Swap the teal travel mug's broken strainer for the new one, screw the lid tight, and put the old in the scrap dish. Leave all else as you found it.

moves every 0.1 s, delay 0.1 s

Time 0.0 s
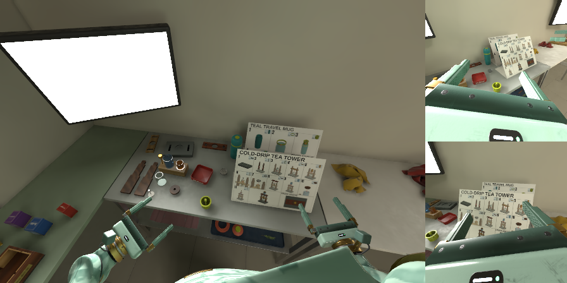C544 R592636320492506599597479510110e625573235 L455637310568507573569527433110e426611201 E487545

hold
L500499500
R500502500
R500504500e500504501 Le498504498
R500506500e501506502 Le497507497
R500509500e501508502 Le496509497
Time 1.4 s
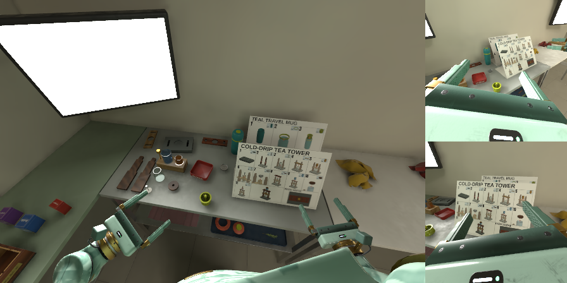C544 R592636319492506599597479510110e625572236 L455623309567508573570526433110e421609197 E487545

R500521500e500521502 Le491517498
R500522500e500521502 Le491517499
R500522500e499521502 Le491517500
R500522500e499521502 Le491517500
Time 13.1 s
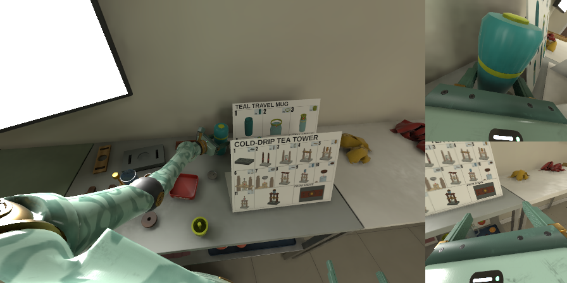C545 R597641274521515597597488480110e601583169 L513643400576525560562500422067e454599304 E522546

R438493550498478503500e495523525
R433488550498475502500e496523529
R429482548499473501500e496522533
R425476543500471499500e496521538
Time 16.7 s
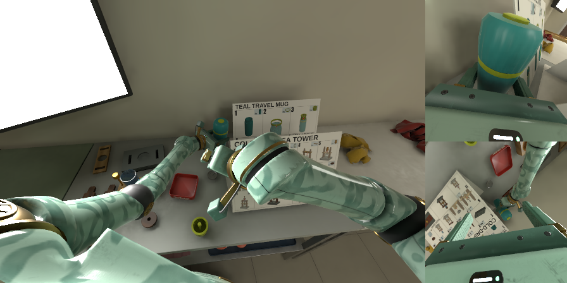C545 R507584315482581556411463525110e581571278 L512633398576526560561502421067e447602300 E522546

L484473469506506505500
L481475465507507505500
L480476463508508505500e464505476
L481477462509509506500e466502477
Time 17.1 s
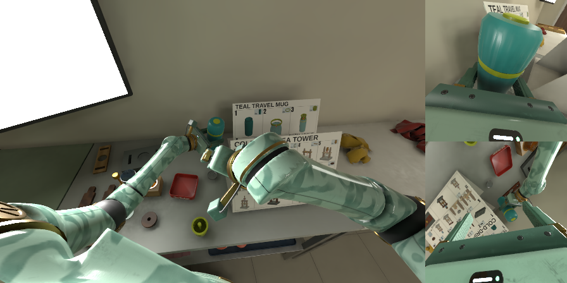C545 R507584315482581556411463525110e582571278 L504622385579526556554514417067e430606291 E522546

L484480460510509506500
L489483458510509506500
L494487456511510506500
L499492456512511507500
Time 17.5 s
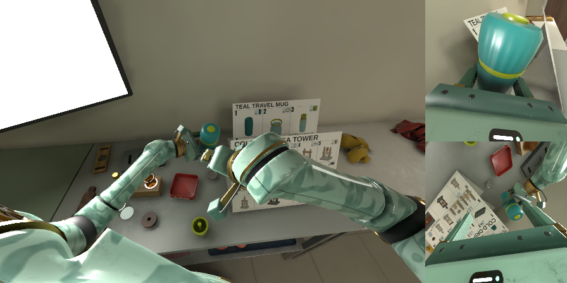C545 R507584315482581556411463525110e582571278 L498614367583527549541531414067e415606280 E522546

R500500500 L506497456513511506500
R500502502 L511501457513511505500
R499505504 L514504460512510505500e497503479
R498509506501500500500 L514505466510508504500
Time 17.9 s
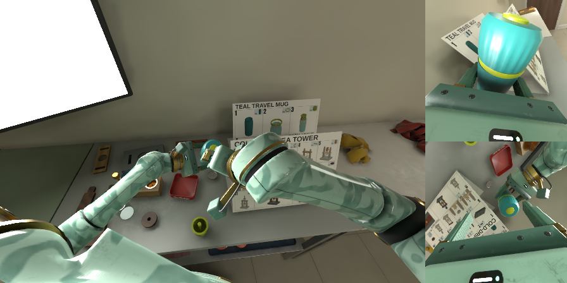C545 R507585316482581556411463525110e581571278 L501613348588526541524550417067e408605271 E522546

R498513510 L510504476507506502500
R497515512 L506502485505504502500
R497513510 L503501492
R498508507
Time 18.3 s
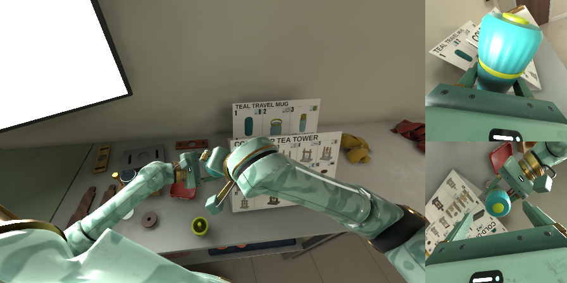C545 R506591320482581556411463525110e580576276 L505615339590526536515559421067e408606265 E522546

R500504503
hold
hold
R500499499
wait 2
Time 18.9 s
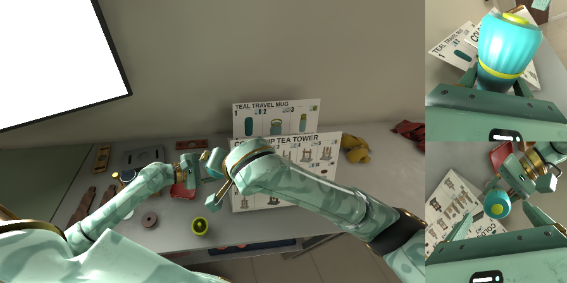C545 R506592322482580557411462525110e580577275 L505615338590526536515559421067e408606265 E522546

R500499499
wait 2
R499504504
R497509508500500500487
R495516513
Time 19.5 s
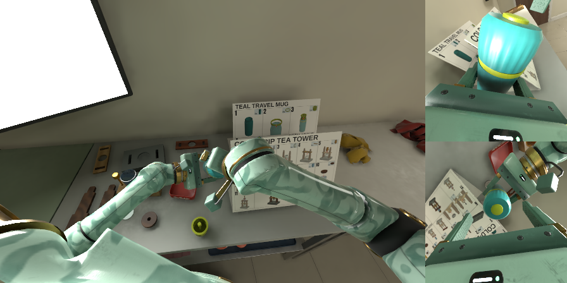C545 R505594323482581556411462525105e579578275 L505615339590526536515559421067e408606265 E522546

R494520515500500500491
R495518513
R497512508
R499506503
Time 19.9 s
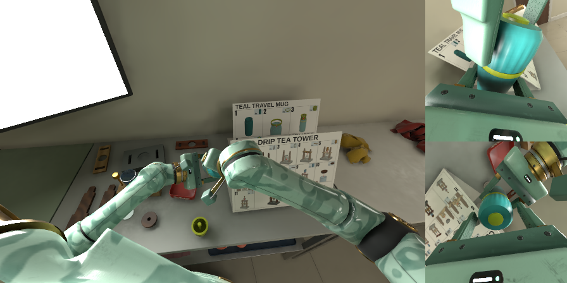C545 R503601329482581556411463525088e577580274 L505615338590526536515559421067e408606265 E522546

hold
hold
R500499500501500500468
hold
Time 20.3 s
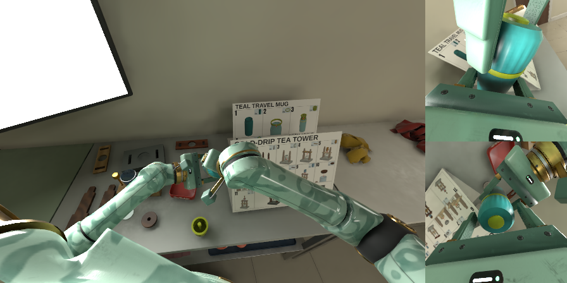C545 R503602329482581556411462525088e576581273 L505615338590526536515559421067e408606265 E522546

hold
hold
R500500499500498499500
R500500499502491494500
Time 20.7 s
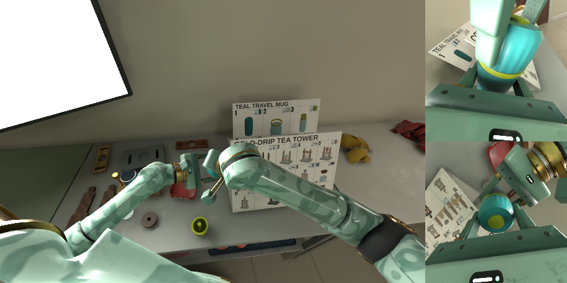C545 R503602329482580557411462525069e576581273 L505615339590526536515559421067e408606265 E522546

R500500499504481487500 L500499499500501500500
R500500499507469478500
R500500499509459472500
R500500499509455469500
